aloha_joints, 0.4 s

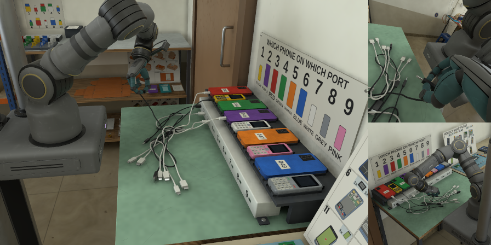R joints 20 51 81 113 136 -110 49, 303 125 135, 25 -28 -93, -75 -66 0, 0, tips 15 29 91, 16 46 92, 6 38 53. Torso joints 565. Base. Camera 297 -776 502, 14 88 -46, 99 -15 1
[0.345, 0.897, 1.421, 1.966, 2.366, -1.922, 0.861, 0.00, 0.015, 0.029, 0.091, 0.016, 0.046, 0.092, 0.006, 0.038, 0.053, 0.565, 0.000, 0.000, 0.000]

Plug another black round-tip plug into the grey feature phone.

[0.430, 0.721, 1.475, 2.132, 2.276, -1.839, 0.542, 0.00, 0.015, 0.034, 0.089, 0.017, 0.041, 0.089, 0.006, 0.038, 0.053, 0.564, 0.000, 0.000, 0.000]
